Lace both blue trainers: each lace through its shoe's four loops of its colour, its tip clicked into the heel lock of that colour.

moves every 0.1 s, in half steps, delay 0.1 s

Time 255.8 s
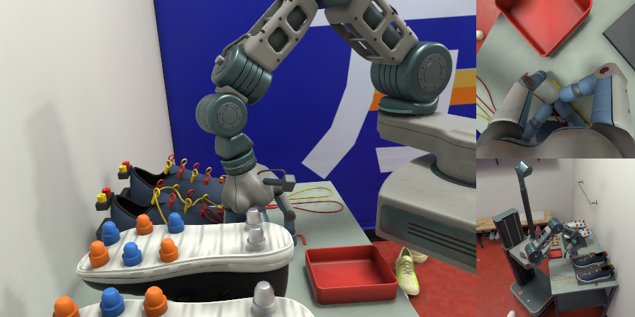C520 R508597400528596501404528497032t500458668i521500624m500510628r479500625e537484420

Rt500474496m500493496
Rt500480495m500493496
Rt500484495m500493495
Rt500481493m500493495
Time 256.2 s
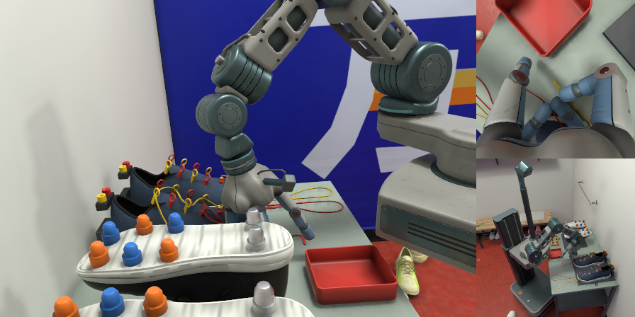C520 R508597400528596501404528497058t500424665i521500624m500502624r479500625e537484420

Rt500487494m500494500
Rt500484492m500494495
Rt500481490m500494494
Rt500478487m500494492
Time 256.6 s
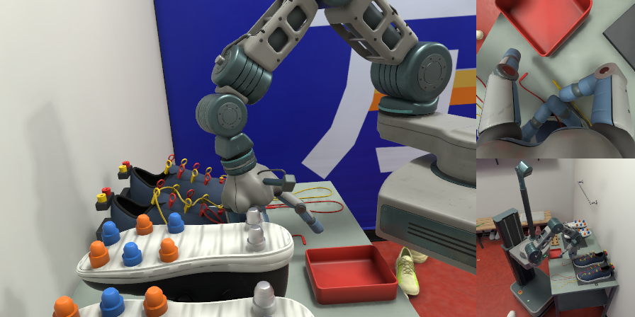C520 R508597400528596501404528497069t500406658i521500624m500494621r479500625e537484420

Rt500482488m500494493
Rt500488490m500494494
Rt500489490m500495494
Rm500495494
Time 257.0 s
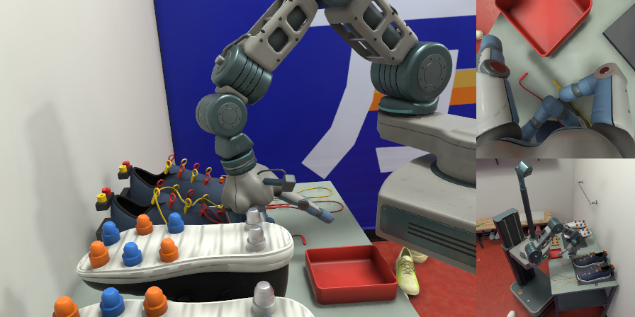C520 R508597400528596501404528497086t500382643i521500624m500487612r479500625e537484420

Rm500495493
Rt500498498m500495494
Rm500495493
Rm500495493
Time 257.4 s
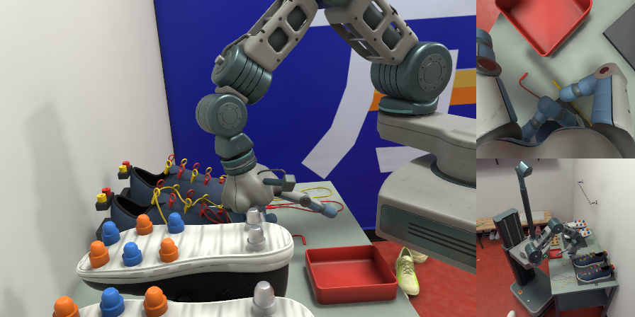C520 R508597400528596501404528497088t500374636i521500624m500481605r479500625e537484420

Rm500497495
R500502500500502500500
R500508500500504500500
R500516500500506500500
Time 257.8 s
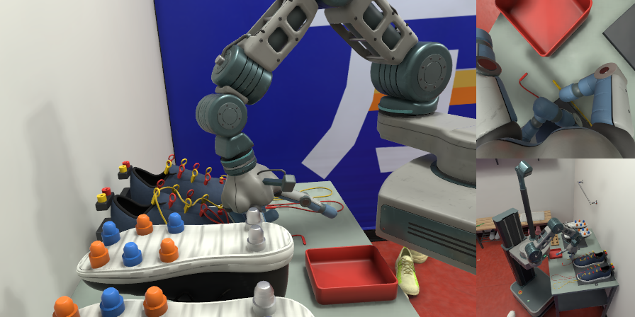C520 R508598400528596501404528497083t500374636i521500624m500477599r479500625e537484420

R498528502500508502500
R497536504500510502500
R499540504
R500538500500504500500
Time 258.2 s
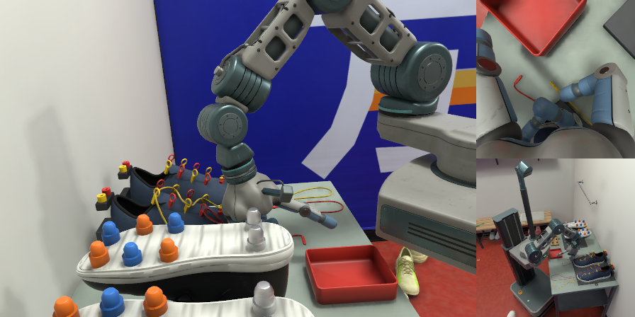C520 R508603400527596499404527503083t500374636i521500624m500477598r479500625e534487420

R500532500
R500524500
R500514502
R500508500
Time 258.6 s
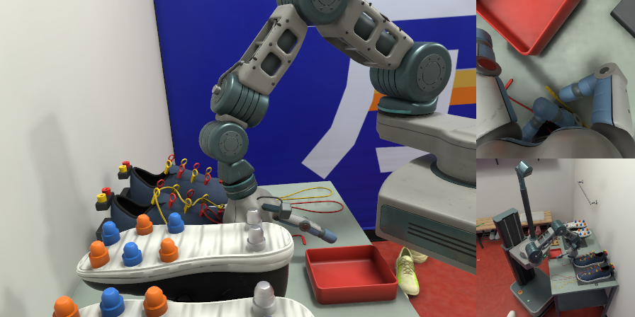C520 R508610400527596499404527505083t500374636i521500624m500477598r479500625e531491419

hold
hold
hold
Ri495500502r505500502
hold
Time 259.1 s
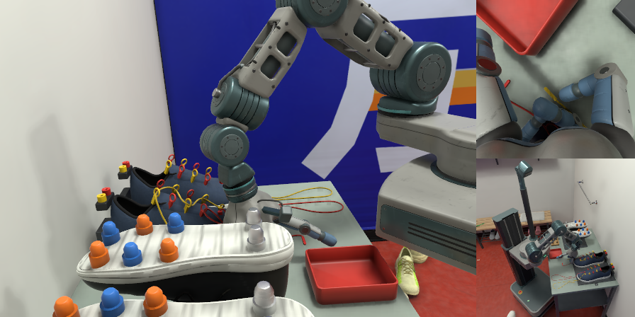C520 R508611400527596499404527505083t500374636i521500624m500477598r479500625e531491419

Ri495500502m500499500r505500502
Ri495500502r505500502
Ri495500502r505500502
Ri495500501r505500501
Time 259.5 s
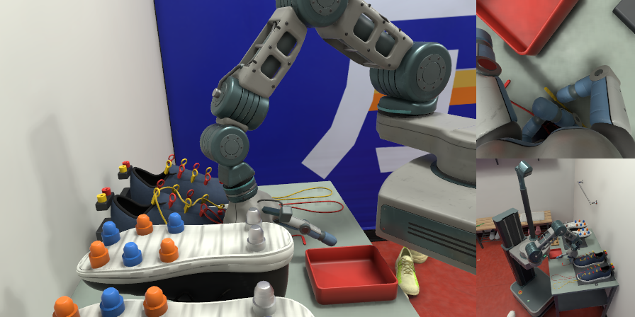C520 R508611400527596499404527505083t500374636i515500627m500476598r485500627e531491419

Ri495500501m500501500r505500501
Ri495500501r505500501
Ri495500501r505500501
Ri495500501r505500501
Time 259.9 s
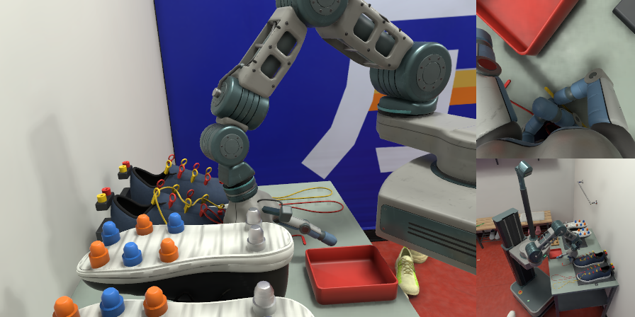C520 R508611400527596499404527505083t500374636i509500627m500476598r491500627e531491419

Ri494500500r506500500
Rr506500498
R502506500
R502500500
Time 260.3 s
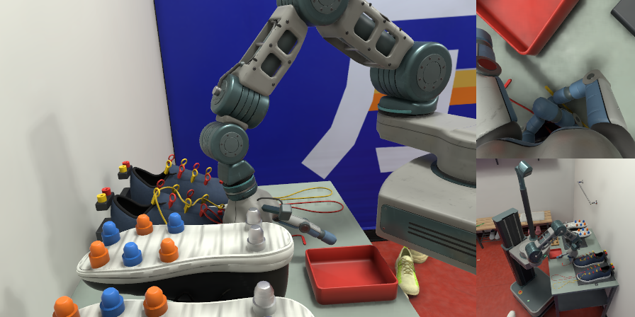C520 R508610400527596499404527505083t500374636i508500630m500477598r492500630e531491419

R502492500
R502480500
R502470500r506500496
R502472500i494500497r506500497
